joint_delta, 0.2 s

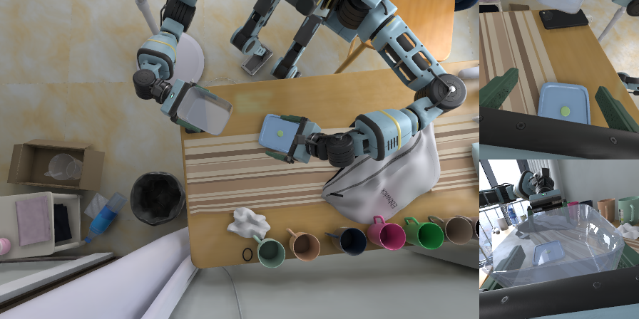R joints 83 -1 -25 67 107 -77 111, 581 88 892, -22 98 5, 98 22 0, 103. L joints 130 82 -95 110 -47 57 -59, 493 301 871, 20 -76 -62, -96 -28 2, 110. Torso joints 266. Camera 732 340 1861, -11 -8 -99, -63 78 0

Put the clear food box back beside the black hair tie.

R500500500500500500500490 L507473466475615448406500
